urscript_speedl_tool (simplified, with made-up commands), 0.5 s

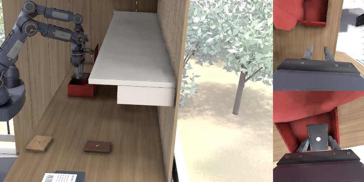R -308 723 1982, 8 100 -2, -15 -1 -99, 67. L -342 664 2240, 10 97 -24, -99 10 1, 40. Base. Camera 836, 2 38 93, 100 -5 0

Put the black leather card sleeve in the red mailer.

right: speedl(in_tool([0.024, -0.067, 0.149, 0.01, 0.01, -0.24]), a=5)
right: rq_move(108)
left: speedl(in_tool([0.000, 0.000, 0.000, 0.00, 0.00, 0.00]), a=5)
left: rq_move(163)
set_base([0.000, 0.000, 0.000])
